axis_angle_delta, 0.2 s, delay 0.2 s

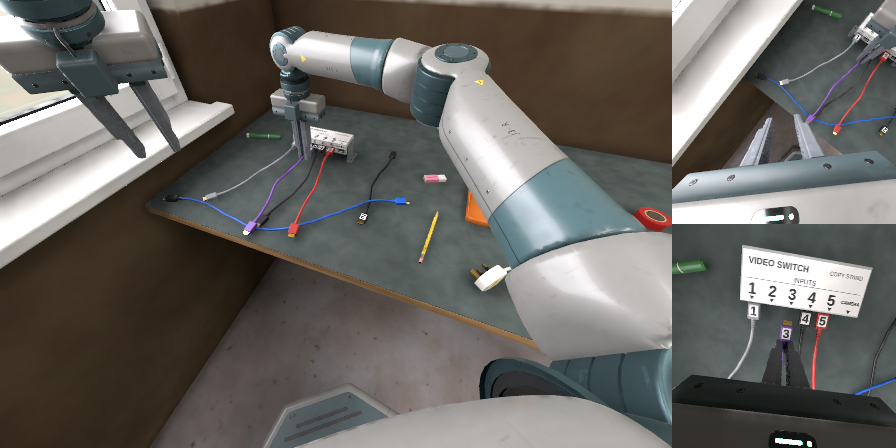R 768 -110 850, 2 -2 -100, -61 -79 0, 7. L 547 152 1047, 34 6 -94, 14 -99 -1, 38. Camera 132 -21 1253, 64 -19 -75, -28 -96 0

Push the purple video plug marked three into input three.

right position: 0.6 -0.5 -0.4; rotation: -0.57 -0.82 0.12 0.2; gripper: 0.0
left position: 0.0 0.0 0.0; gripper: 3.8
